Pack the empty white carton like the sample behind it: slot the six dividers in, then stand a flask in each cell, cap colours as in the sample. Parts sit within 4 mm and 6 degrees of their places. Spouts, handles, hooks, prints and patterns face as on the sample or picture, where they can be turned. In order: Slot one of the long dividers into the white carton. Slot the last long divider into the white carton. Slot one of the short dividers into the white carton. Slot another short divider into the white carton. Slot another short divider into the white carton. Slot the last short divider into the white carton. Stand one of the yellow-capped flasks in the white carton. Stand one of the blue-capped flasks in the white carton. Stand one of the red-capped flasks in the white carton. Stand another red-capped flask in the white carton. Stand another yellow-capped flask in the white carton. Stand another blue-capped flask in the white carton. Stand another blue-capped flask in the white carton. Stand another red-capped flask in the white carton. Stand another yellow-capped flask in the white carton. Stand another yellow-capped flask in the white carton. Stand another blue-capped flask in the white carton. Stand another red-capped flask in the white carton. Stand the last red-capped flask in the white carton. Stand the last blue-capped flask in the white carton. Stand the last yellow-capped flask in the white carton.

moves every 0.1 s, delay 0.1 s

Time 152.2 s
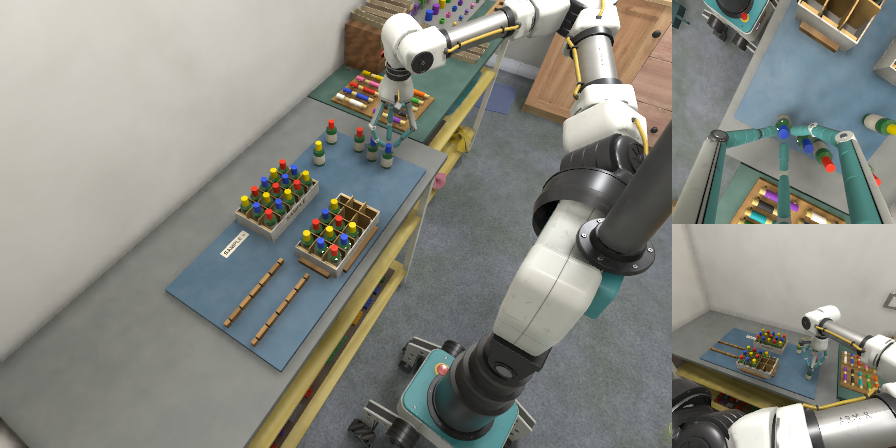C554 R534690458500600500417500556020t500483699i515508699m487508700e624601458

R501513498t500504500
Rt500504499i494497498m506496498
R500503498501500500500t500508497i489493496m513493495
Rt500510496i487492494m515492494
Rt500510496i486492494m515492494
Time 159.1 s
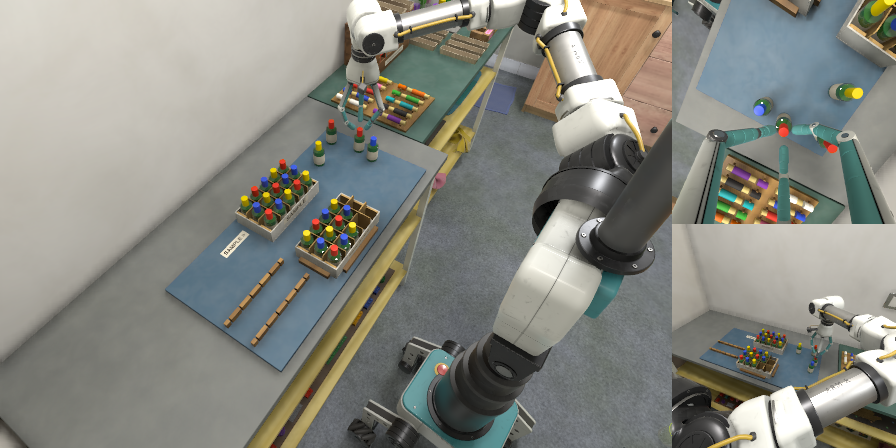C554 R515688475500600501417500556024t500482700i516509700m483509699e604599458

R500517498t500505500i496497500m504498500
R500512498499500501500t500501500i499499500m501500500
R500507498t500505498i493496497m506496498e500504501
Rt500510497i487493495m512493496e498500500
R501501499500500500500t500511497i486492495m513492496
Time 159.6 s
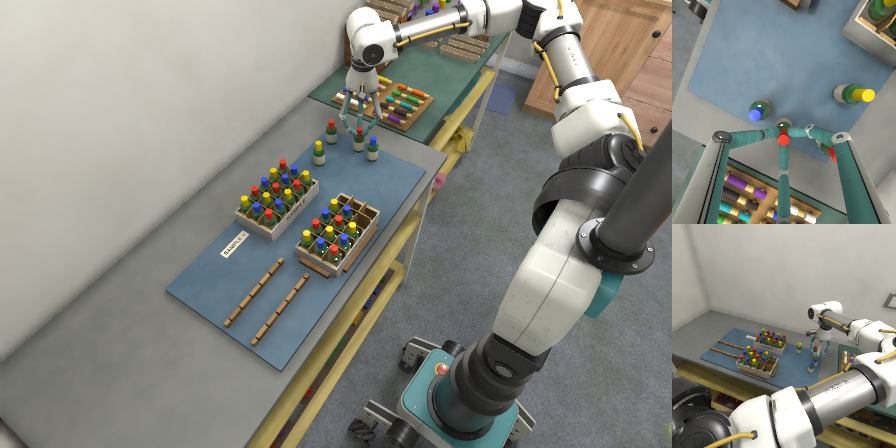C554 R515693475500600500417500556013t500487699i511506699m488507699e604601459

Rt500511497i486492495m514492495
R500497499m513493495
R500485499t500509497i487493495m512493495
R500469499t500508497i489494496m511494496
R500448498t500507498i490495497m509495497
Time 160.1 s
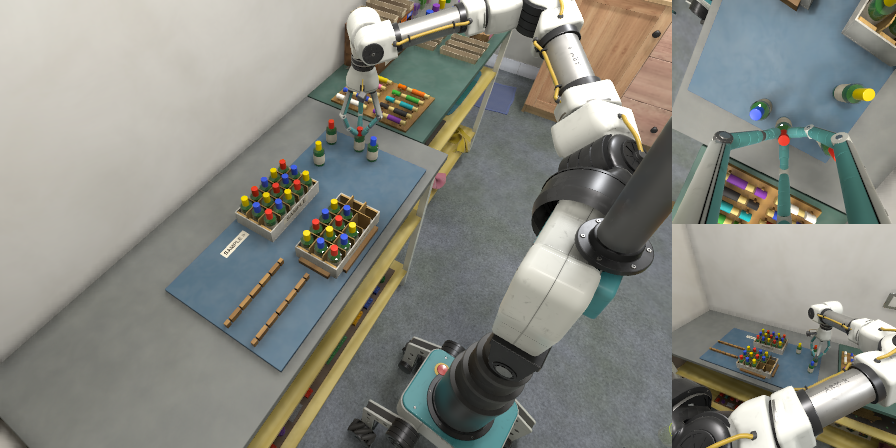C554 R515692475500600500417500556012t500488699i510506699m488507699e604600459

R501434496t500506498i491495497m508495497e504477493
R501430485i492495497
R500433471t500505498m507495497
R499448452i493496497m507496497
R498464437e502478491
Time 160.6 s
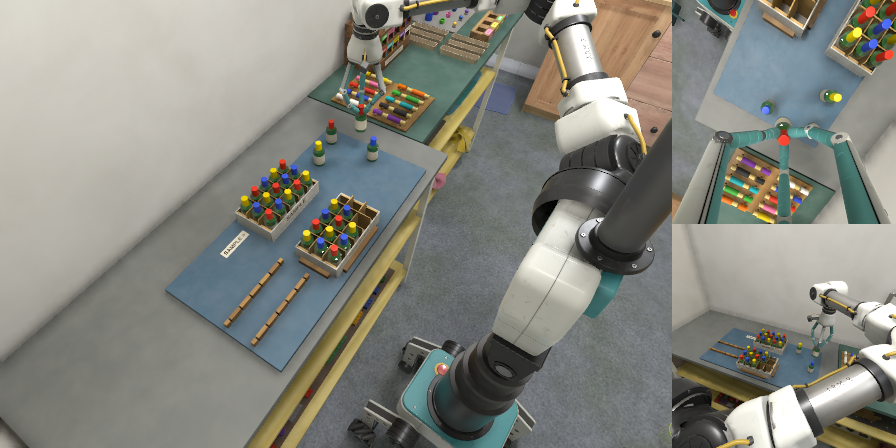C554 R515669471500600500417500556013t500488699i511506699m488507699e606592456

R498480427i492495497m508495497
R498490422t500507498i489494496m510494496
R499495420t500508498m511493496
R499498419i488494496e489486492
R499498419i489494496m511494496e486483490
